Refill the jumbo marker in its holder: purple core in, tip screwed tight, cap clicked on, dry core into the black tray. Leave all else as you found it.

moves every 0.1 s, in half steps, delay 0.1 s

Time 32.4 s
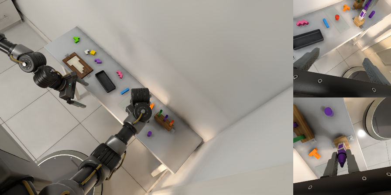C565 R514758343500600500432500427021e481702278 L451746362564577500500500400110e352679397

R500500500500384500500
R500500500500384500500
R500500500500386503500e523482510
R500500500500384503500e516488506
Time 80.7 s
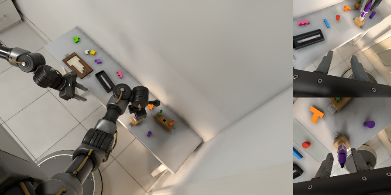C565 R514759343500600500532500405046e474696289 L450745362564577500501500400046e346688389

R500492500510494495500
R500484497518486491500
R503472497524478487500
R504460495528462479500e491554421
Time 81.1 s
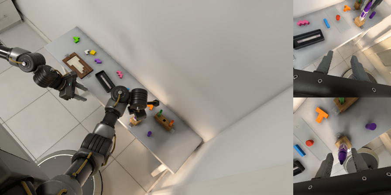C565 R514756343505599511540508409046e472701283 L450746362564577500501500400046e346688389

R505448494526450472500e494554411
R507440485517434467500
R511438475507422464500
R512446461494412464500
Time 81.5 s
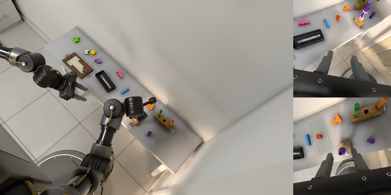C565 R515745340517594528576506435046e475710265 L450745362564577500501500400046e346688390

R513458451484408466500
R511470444478404468500
R507482446472400468500
R503494450468400470500
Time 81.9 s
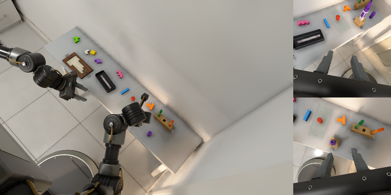C565 R517738329520594528598480496046e485712250 L451745362564577500501500400046e346688390

R505500460468400470500
R510508467469400468500
R512516473472398468500
R514524480475400468500
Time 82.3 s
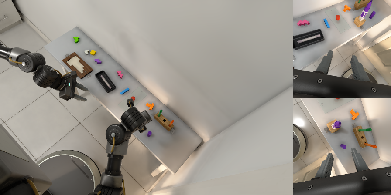C565 R519740322524594523569467564046e485713243 L450745362564577500501500400046e346688390

R516532485475400468500
R516540487477400465500
R515548489480402465500
R513556490484406463500
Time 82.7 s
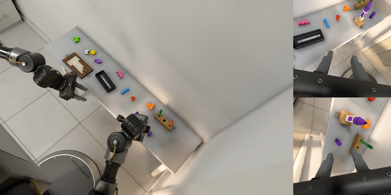C565 R522747320529592526503471596046e475717238 L450745362564577500501500400046e346688390

R513558490488410461500
R513560488492416457500e447510455
R513556488496422455500e481504436
R515548489501432456500
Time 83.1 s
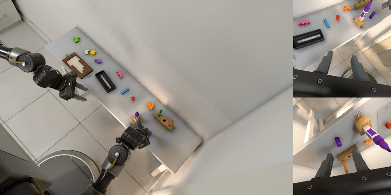C565 R525759318535585539443486581046e464719230 L450745362564577500501500400046e346688390

R512536492503446463500
R509524492505464473500
R505514494504478483500
R501504498502490491500
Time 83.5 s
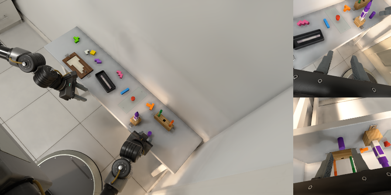C565 R527765316539576552421499561046e468718220 L451745362564577500501500400046e346688390

R500502500501496496500
hold
hold
hold
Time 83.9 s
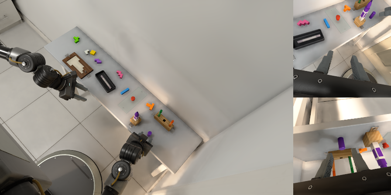C565 R527765316539575553420500560046e468718219 L450745362564577500501500400046e346688390

R503506505
R509516511
R516530521
R524538528
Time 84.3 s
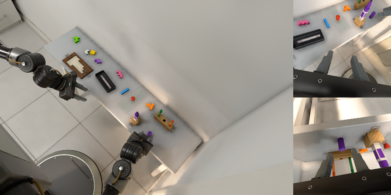C565 R528768318539575553420500560046e469718222 L450745362564577500501500400046e346688390

R524540531
R522536527
R513528519
R508518512
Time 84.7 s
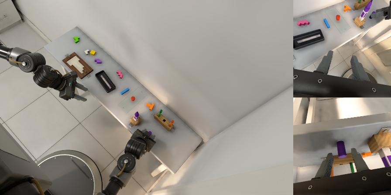C565 R533776324539575553420500560046e473718229 L451745362564577500501500400046e346688390

hold
hold
hold
R503502500500500500460
R503502503500500500460
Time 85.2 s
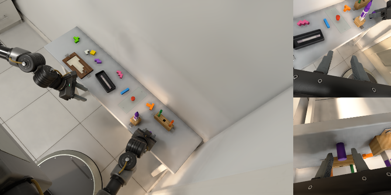C565 R533777324539575553420500560046e473718230 L450745362564577500501500400046e346688390

R503502503500500500460
R502498501500500500462
R500494500
R500484500
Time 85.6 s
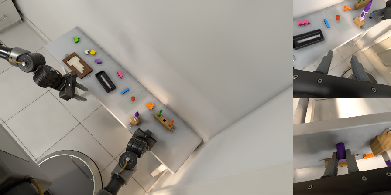C565 R534776325539575553420500560020e473718230 L450745362564577500501500400046e346688390

R499466502
R497442503
R495418506
R494404508
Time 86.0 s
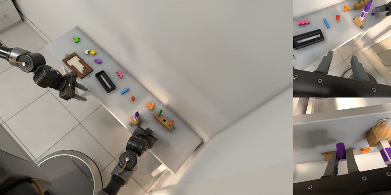C565 R533766325539575553420500560020e473718229 L451745362564577500501500400046e346688390

R488396514
R479396522
R469408534
R457420545
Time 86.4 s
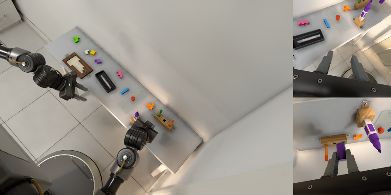C565 R528744330539575553420500560020e473718232 L450745362564577500501500400046e346688390

R449444554500496500500
R445466556500494500500
R450488549500492500500
R458502540
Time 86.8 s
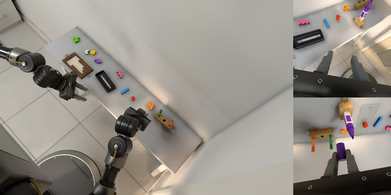C565 R519738340538575554418500557020e477716238 L450745362564577500501500400046e346688390

R471508528500496500500
R483506517
hold
hold
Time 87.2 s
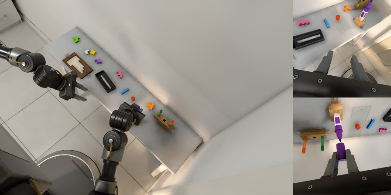C565 R515739344537575554417500556020e479716240 L450745362564577500501500400046e346688390

hold
R500504500
R502508501
R503514503
R502518501
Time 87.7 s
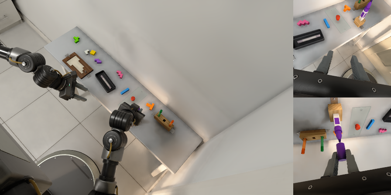C565 R515740344537575555417500556020e479716240 L450745362564577500501500400046e346688390

R500526500
R500532500
R500534500
R500532500
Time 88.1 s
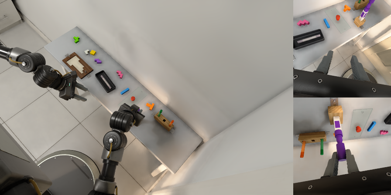C565 R515745344537575554417500556020e478716239 L450745362564577500501500400046e346688390

R498528499
R500524500
R500520500
R500520497499500502500
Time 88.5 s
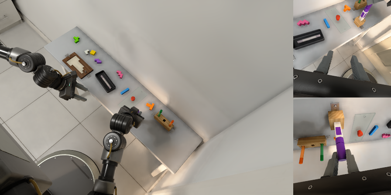C565 R515750344537575555417500556020e478716239 L450745362564577500501500400046e346688390

R500520497
hold
R500512500
R500504500
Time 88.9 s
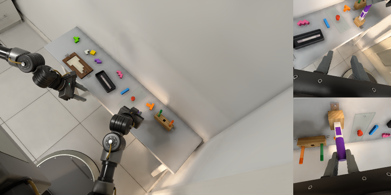C565 R515750344537574556417500556020e478716238 L450745362564577500501500400046e346688389

R500498500
R500492500
Re507498501
hold
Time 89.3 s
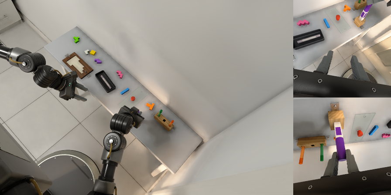C565 R515750344537575555417500556020e478716239 L451746362564577500501500400046e346688390

hold
hold
hold
R498504499
R498506499
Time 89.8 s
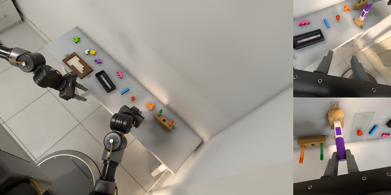C565 R515749344537575555417500556020e479716239 L451745362564577500501500400046e346688390

hold
hold
hold
R500502500500500500532
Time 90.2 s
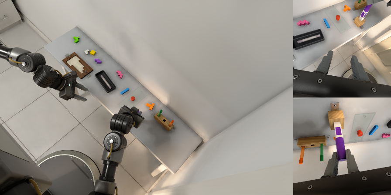C565 R515750344537575555417500556020e479716238 L451745362564577500501500400046e346688390

hold
hold
hold
R500498500
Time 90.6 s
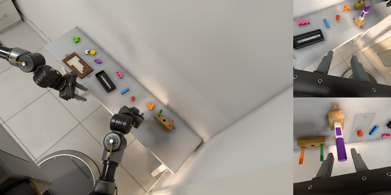C565 R515750344537575555417500556052e479716238 L450745362564577500501500400046e346688390

hold
R497496497
R495492493
R490480484
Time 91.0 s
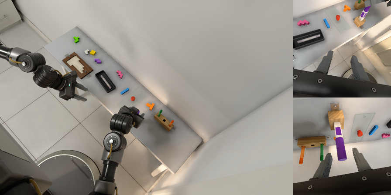C565 R515749344537575555417500556052e479716238 L450745362564577500501500400046e346688390

R485466474
R483452462
R483444452
R487436441
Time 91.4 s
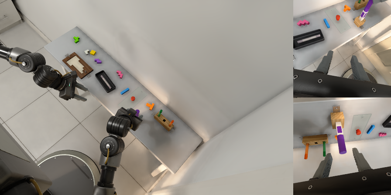C565 R511741337537575555417500556052e479716232 L450745362564577500501500400046e346688390

R491434437
R494444445
R498460459
R500478479
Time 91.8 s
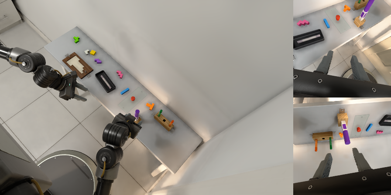C565 R510729326537575555417500556052e474717225 L451745362564577500501500400046e346688390

R501492490
hold
hold
hold
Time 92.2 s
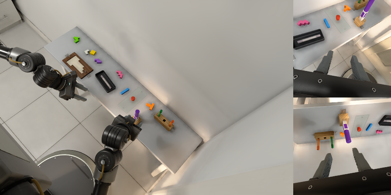C565 R510729325537575555417500556052e473718225 L450745362564577500501500400046e346688390

hold
hold
hold
hold
hold
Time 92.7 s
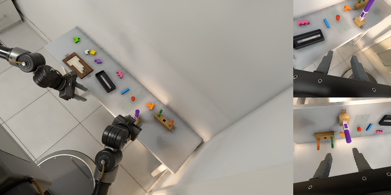C565 R510729325537575555417500556052e473718225 L450745362564577500501500400046e346688390

hold
hold
hold
hold
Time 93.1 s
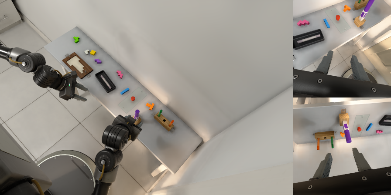C565 R510729325537575555417500556052e473718225 L450745362564577500501500400046e346688390

hold
hold
hold
hold
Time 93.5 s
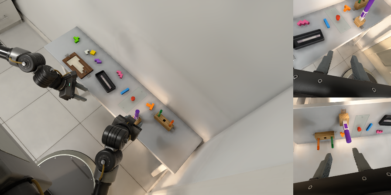C565 R510729325537575555417500556052e473718225 L450745362564577500501500400046e346688390

done
